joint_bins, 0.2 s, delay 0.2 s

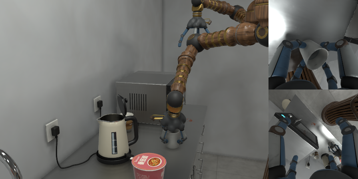R joints 79 104 -66 132 116 -97 -32, 451 -336 529, 0 0 -100, 0 100 0, 195, tips 0 -110 179, 109 0 179, 0 109 179, -109 0 179. L joints -45 86 133 121 -51 -85 60, 509 144 67, 13 -48 -87, 84 -41 35, 75, tips 0 47 178, 46 0 178, 0 -47 178, -49 -1 178. Torso joints 552. Camera 259 1452 644, 33 -92 -23, -94 -33 -2

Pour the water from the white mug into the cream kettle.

128 128 128 128 128 128 128 255 128 128 128 128 128 128 128 128 128 128 128 128 126 134 123 135 122 125 129 79 128 128 128 128 128 128 128 128 128 128 128 128 128
